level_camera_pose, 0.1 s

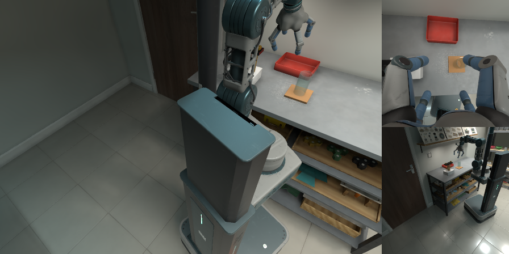R 398 425 883, 31 91 28, 18 24 -95, 109, tips 0 -63 157, 66 0 158, 0 66 158, -66 0 158. Base. Camera 1564, -4 73 69, 100 5 0
R600606471531591528518524405109t500500500i500500500m500500500r500500500 B500500500

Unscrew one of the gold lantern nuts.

R592606478512592538518536408089t500512500i488500500m500488500r512500500
